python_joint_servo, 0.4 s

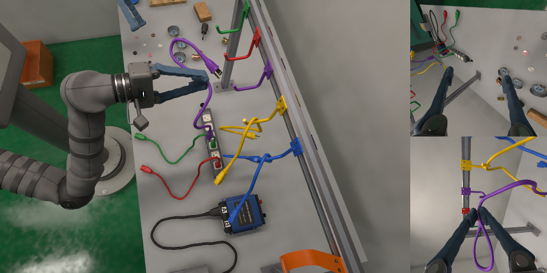R joints 55 21 -26 113 44 -90 -50, 710 -146 456, 96 20 -18, -12 -27 -96, 6. L joints 61 83 -60 126 -98 57 -148, 489 265 232, 44 -55 -71, 1 79 -61, 124. Camera 685 -451 910, 5 34 -94, 100 -6 3
right.servo_j([0.963, 0.371, -0.451, 1.965, 0.760, -1.571, -0.870])
right.gripper.move(0.006)
left.servo_j([1.057, 1.445, -1.045, 2.194, -1.717, 0.989, -2.578])
left.gripper.move(0.124)

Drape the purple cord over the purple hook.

right.servo_j([1.105, 0.353, -0.525, 1.665, 0.730, -1.285, -1.131])
right.gripper.move(0.000)
left.servo_j([1.057, 1.446, -1.045, 2.193, -1.715, 0.987, -2.580])
